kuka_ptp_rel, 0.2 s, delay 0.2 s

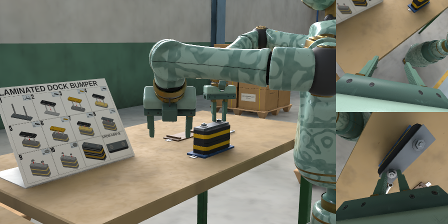R joints 110 26 -111 107 -108 85 -74, 441 -91 117, 0 0 -100, 80 60 0, 27. L joints 109 100 -98 96 -89 98 -101, 374 495 193, 23 -52 -82, -91 -41 -1, 72. Torso joints 328. Base. Camera -14 1343 403, 41 -89 -17, -91 -42 0

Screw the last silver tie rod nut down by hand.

R: PTP_REL {A1 0.48, A2 -0.14, A3 -0.48, A4 0.02, A5 0.53, A6 -0.52, A7 -7.99}
R: GRIP(2.6)
